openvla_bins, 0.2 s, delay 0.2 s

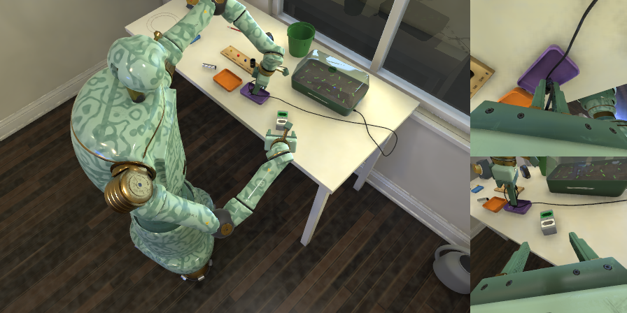R 177 -88 1304, 14 -43 89, 99 9 -12, 78. L 90 -293 1486, -28 47 84, -17 83 -52, 13. Camera 1949, -5 -53 -84

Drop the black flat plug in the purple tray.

128 128 128 128 128 128 182 129 128 128 128 128 128 81
